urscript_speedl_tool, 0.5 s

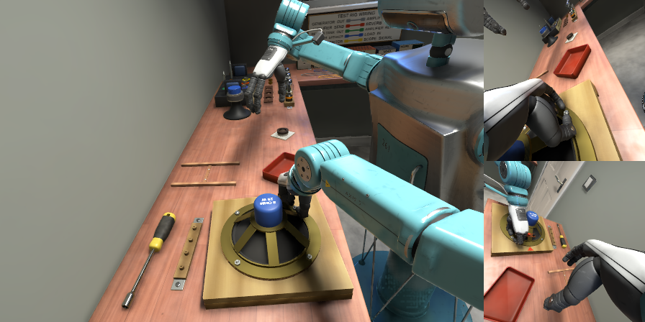R 49 247 673, 0 100 0, -77 0 -64, 81, tips 15 -1 124, 21 94 126, 4 95 126. L 80 434 459, 0 100 0, 38 0 -92, 6, tips 18 -32 106, 18 -62 108, 7 -43 73. Base. Camera 1310, -5 53 85, 100 10 0

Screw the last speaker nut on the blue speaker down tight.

speedl(in_tool([0.000, 0.000, 0.000, 0.00, 0.00, 0.00]), a=5) # right
rq_move(40) # right
set_thumb([0.000, 0.000, 0.000]) # right
set_index([0.000, 0.000, 0.000]) # right
set_middle([0.000, 0.000, 0.000]) # right
speedl(in_tool([0.000, 0.000, -0.082, -0.01, 0.06, -0.24]), a=5) # left
rq_move(237) # left
set_thumb([0.001, 0.003, 0.001]) # left
set_index([0.000, 0.000, 0.000]) # left
set_middle([0.000, 0.001, 0.003]) # left
set_base([0.000, 0.000, 0.000])
